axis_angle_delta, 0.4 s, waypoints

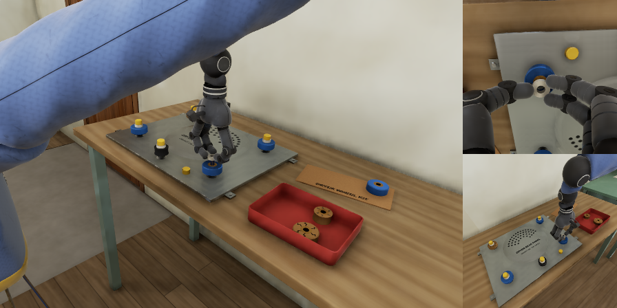R 636 -151 57, 1 0 -100, -1 100 0, 15, tips 0 -20 158, 15 18 160, -15 17 160. Base. Camera 140 -768 466, 60 66 -45, 76 -65 6

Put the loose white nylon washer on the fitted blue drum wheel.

position: 0.0 0.0 -1.0; gripper: 0.0; thumb: 0.0 0.7 -0.3; index: 0.0 -0.6 -0.3; middle: 0.0 -0.6 -0.3
base: 0.0 0.0 0.0
